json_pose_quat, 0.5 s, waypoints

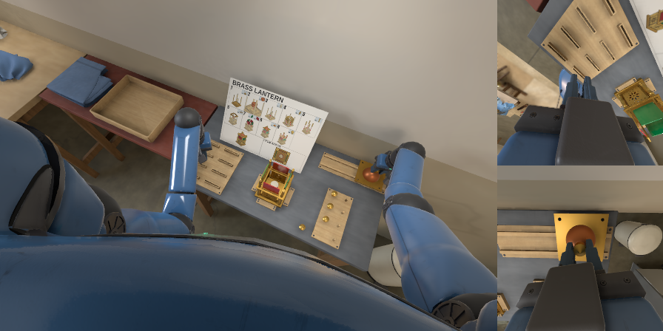R 627 -407 72, 19 0 -98, 0 -100 0, 24. L 450 298 173, 0 0 -100, 42 -91 0, 13. Base. Camera 90 16 932, 43 12 -89, 26 -97 0
{"right": {"position": [0.627, -0.407, 0.072], "rotation": [0.002, 0.995, -0.002, 0.098], "gripper": 0.024}, "left": {"position": [0.450, 0.298, 0.173], "rotation": [0.000, 0.976, 0.216, 0.002], "gripper": 0.013}, "base": [0.000, 0.000, 0.000]}

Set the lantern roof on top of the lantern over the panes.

{"right": {"position": [0.620, -0.390, 0.090], "rotation": [0.001, 0.995, -0.002, 0.098], "gripper": 0.000}}
